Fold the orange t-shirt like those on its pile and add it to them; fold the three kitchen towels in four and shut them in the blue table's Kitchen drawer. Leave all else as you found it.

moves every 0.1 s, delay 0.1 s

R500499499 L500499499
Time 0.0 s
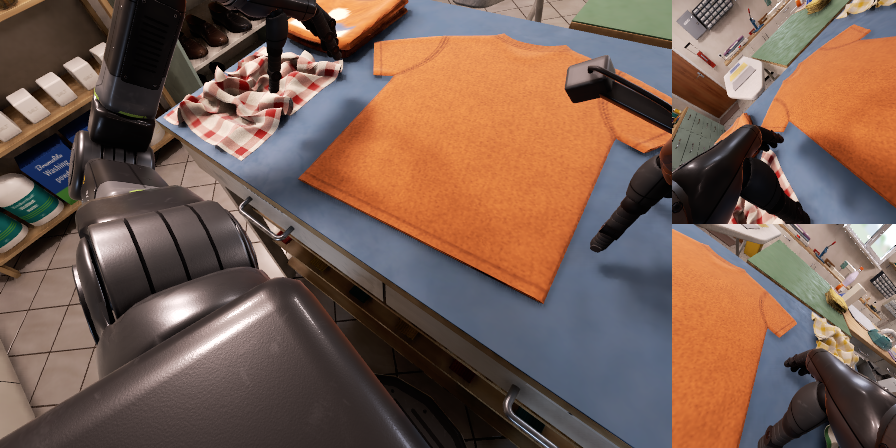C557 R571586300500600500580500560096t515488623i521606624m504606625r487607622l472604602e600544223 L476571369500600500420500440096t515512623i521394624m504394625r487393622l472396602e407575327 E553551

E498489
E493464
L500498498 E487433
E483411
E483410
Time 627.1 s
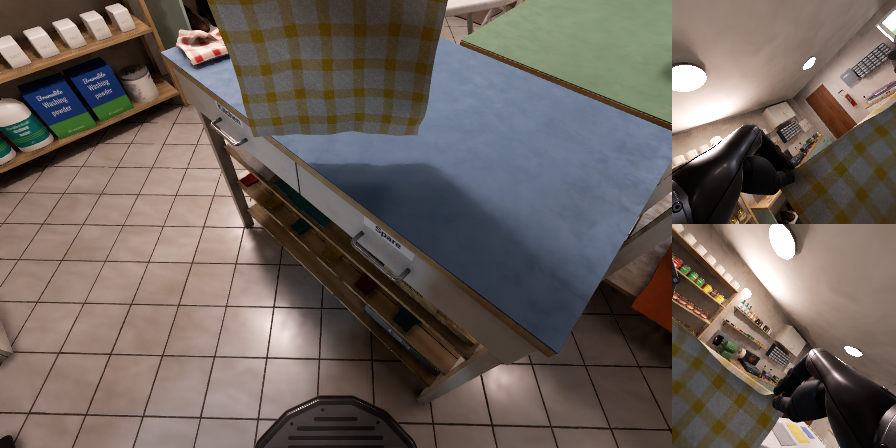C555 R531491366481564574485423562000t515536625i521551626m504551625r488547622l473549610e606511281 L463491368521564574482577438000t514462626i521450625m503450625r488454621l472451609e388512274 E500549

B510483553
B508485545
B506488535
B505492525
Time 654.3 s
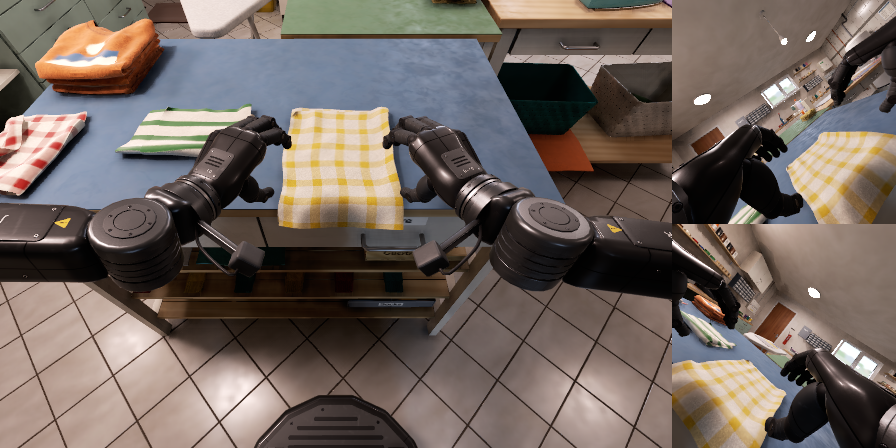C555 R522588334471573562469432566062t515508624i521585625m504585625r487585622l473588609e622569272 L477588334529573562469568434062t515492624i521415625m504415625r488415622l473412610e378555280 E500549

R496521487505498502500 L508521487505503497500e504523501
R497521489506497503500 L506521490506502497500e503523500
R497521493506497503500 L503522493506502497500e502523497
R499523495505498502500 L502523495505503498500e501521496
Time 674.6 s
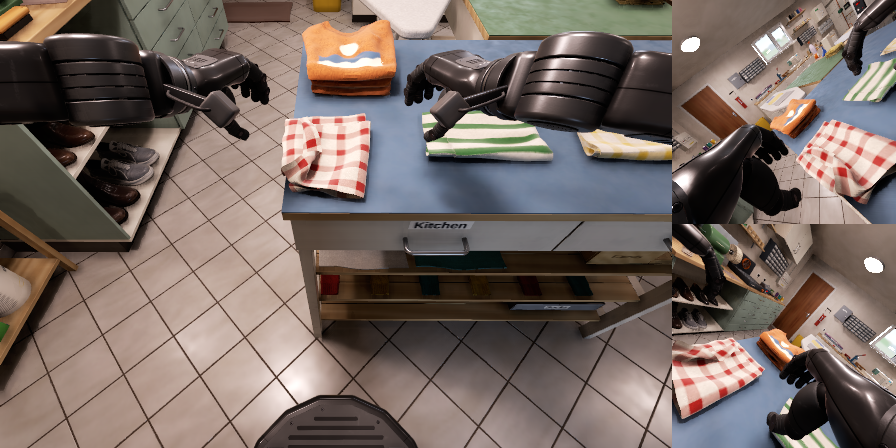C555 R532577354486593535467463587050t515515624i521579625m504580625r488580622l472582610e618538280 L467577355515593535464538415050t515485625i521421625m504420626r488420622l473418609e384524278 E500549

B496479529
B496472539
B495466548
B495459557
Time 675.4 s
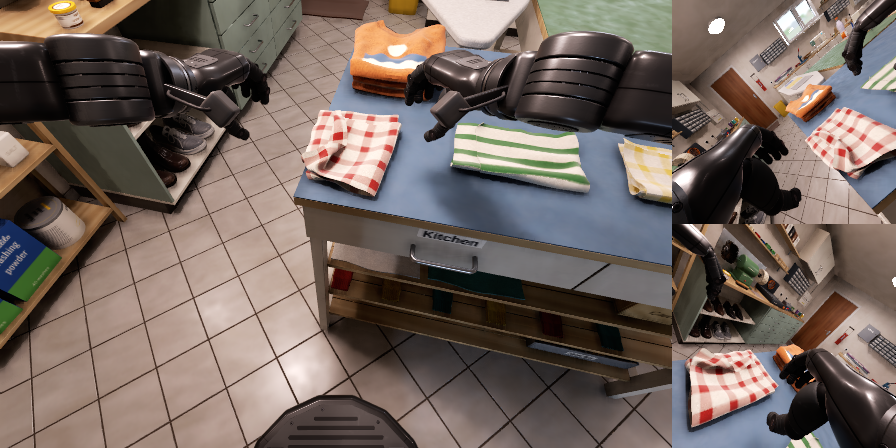C555 R532577354487593535467463587050t515515624i521579625m504580625r488580622l472582610e619538283 L467577355515593535464538415050t515485625i521421625m504420626r488420622l473418609e385524275 E500549

B494440583
B494439585
B494437588
B494438586
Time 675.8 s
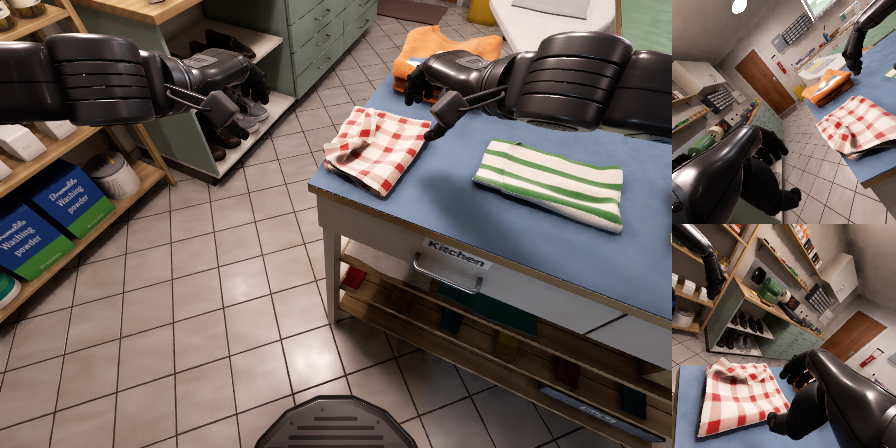C555 R532577354486593535467462587050t515515624i521579625m504580625r488580622l472582610e619538283 L466577355515592535464538415050t515485625i521421625m504420626r488420622l473418609e385524275 E500549

B494438586
B494442581
B494444579
B494447574
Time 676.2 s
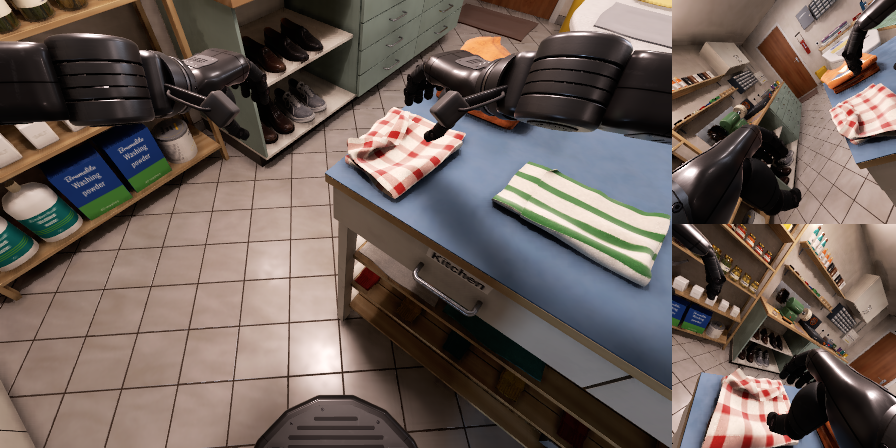C555 R532577354486593535467462587050t515515624i521579625m504580625r488580622l472582610e618538283 L466577355515593535464538415050t515485624i521421625m504420626r488420622l473418609e384524275 E500549

B494451568
B495456560
B495462553
B496469544
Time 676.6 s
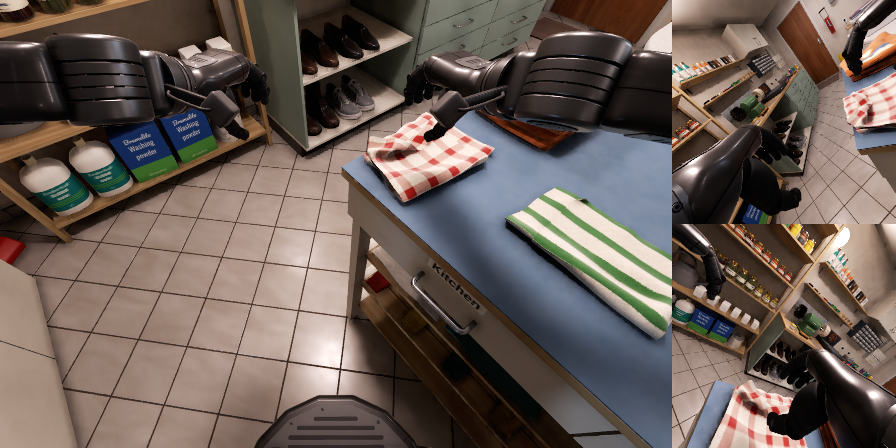C555 R531577354486593535467462587050t515515624i521579625m504580625r488580622l472582610e617538282 L466577355515592535464538415050t515485625i521421625m504420626r488420622l473418609e383524276 E500549

B496475535
B497482525
B498489515
hold
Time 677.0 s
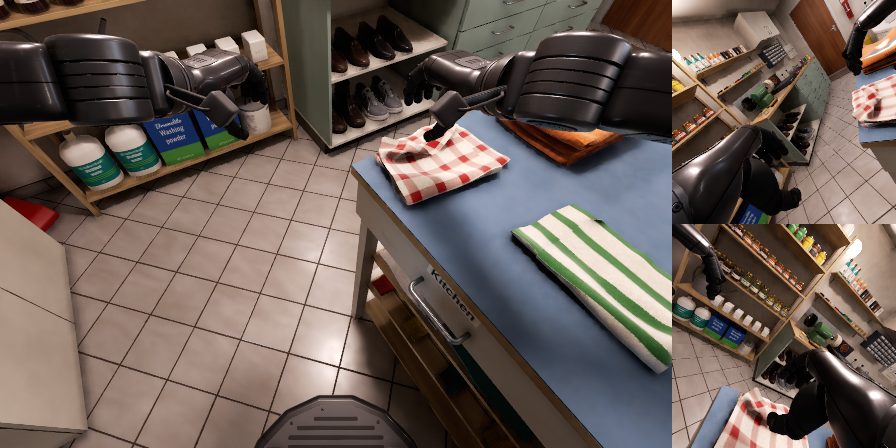C555 R531577354486593535467462587050t515515624i521579625m504580625r488580622l472582610e617538280 L466577355514593535464538415050t515485625i521421625m504420626r488420622l473418609e383524278 E500549

hold
hold
hold
hold
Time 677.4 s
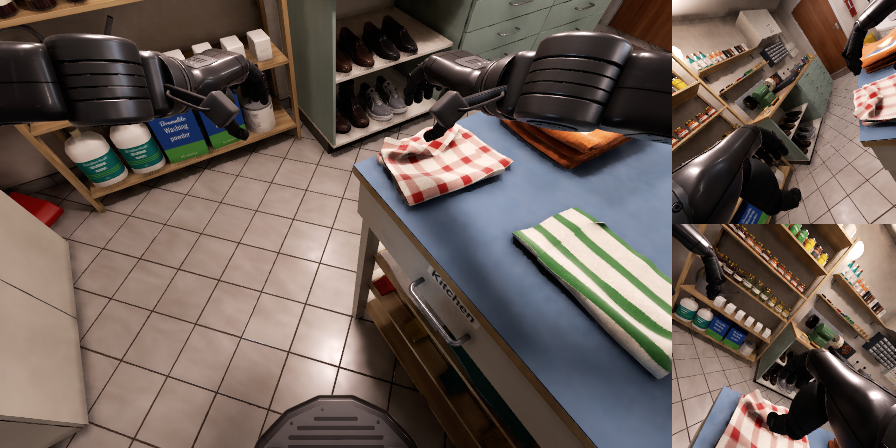C555 R532577354486593535467463587050t515515624i521579625m504580625r488580622l472582610e618538280 L466577355515593535464538415050t515485624i521421625m504420626r488420622l473418609e384524278 E500549

R509501498499497499500 L514501494499499500500
R517504497498495498500l500499500 L527504491497497501500
R523507497497493498500 L536507488496496501500
R524507497497493498500 L537507488496496501500e532491525
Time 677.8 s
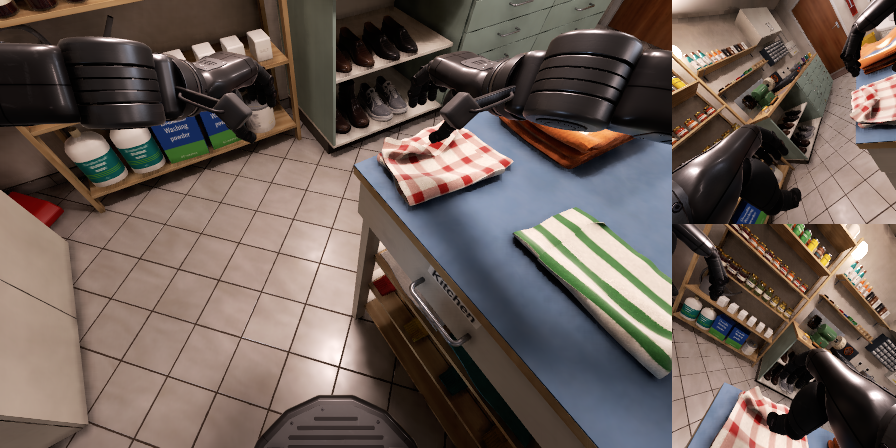C555 R536578353487594533462465586050t515515624i521579625m504580625r488580622l472582610e621539276 L473578353513593533466536413050t515485624i521421625m504420626r488420622l473418609e389523284 E500549

R523506497497493498500 L535506488497496501500
R521506496497493498500t500501500 L535506488497496501500t500499500m500501500r500501500l500501500
R521506497497493498500m500499500 L534507488496496501500
R521506497497493498500 L535506488496496501500e536494520
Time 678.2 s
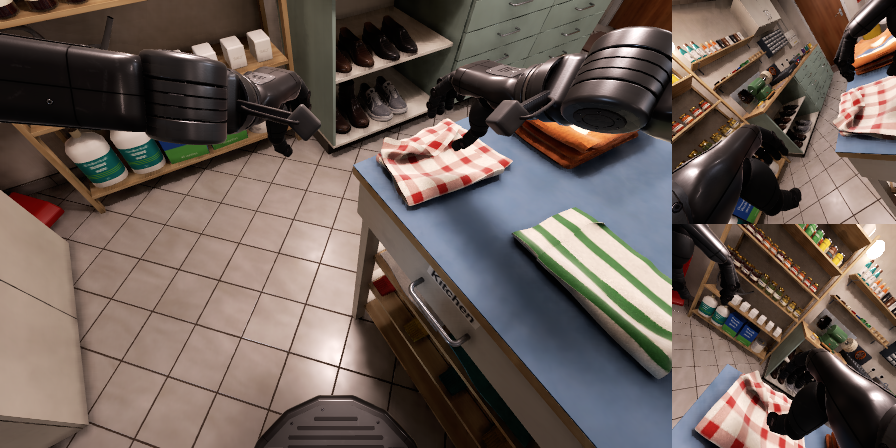C555 R544581352486595527453469583049t515515624i521579625m504580625r488580622l472581610e625540269 L486581348510595529470531410049t515485624i521421625m504421626r488420622l473418609e401521293 E500549

R521506497497493498500 L535506488496496501500e539493518
R521506497497493498500r500499500 L535506488497496501500e539493516
R521506497497493497500i500499500 L534506488497496501500i500501500
R521506496497493497500 L534506488496496501500
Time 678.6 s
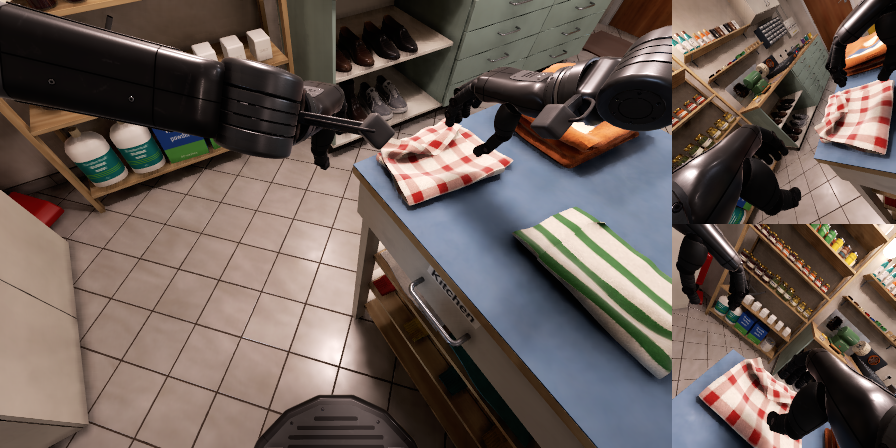C555 R552584351486597522445474579048t515515624i521579625m504579625r488579622l472581610e627541264 L500584344507597525475526407048t515485625i521421625m504421626r488421622l473419609e417518299 E500549

R521507496497492497500 L534507488496497501500
R521506497497492498500l500499500e504502492 L534507488496497500500r500501500l500501500e540499509
R520506497497493498500m500499500 L534506488497496500500m500501500e541499507
R520506497497493497500 L534505488497496501500
